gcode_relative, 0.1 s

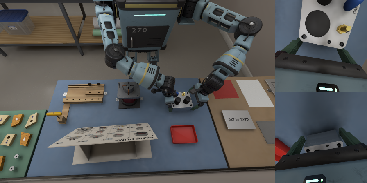R 485 124 852, 0 23 -97, -100 2 0, 108. L 486 268 857, 0 -25 -97, -100 0 0, 108. Base. Camera 880 -115 1643, -52 5 -85, 6 100 2

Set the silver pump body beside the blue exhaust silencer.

T1 G91 G1 X-0.1 Y-0.9 Z-2.4 A0.0 B0.0 C0.0 S101.6
T2 G91 G1 X-0.2 Y0.6 Z-2.3 A0.0 B0.0 C0.0 S101.6
